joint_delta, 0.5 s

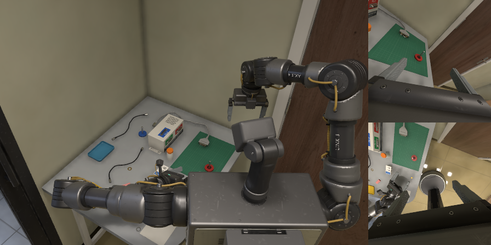R joints 157 -2 -137 99 -28 60 -164, 454 -46 402, 0 0 -100, 0 -100 0, 110. L joints 47 64 -99 134 24 -17 -106, 431 158 108, 62 -75 -23, -61 -65 46, 110. Torso joints 682. Base. Camera -477 209 1200, 75 -2 -66, -1 -100 2

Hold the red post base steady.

R501500500499500502500500 L561435388516584453264500 B500500500
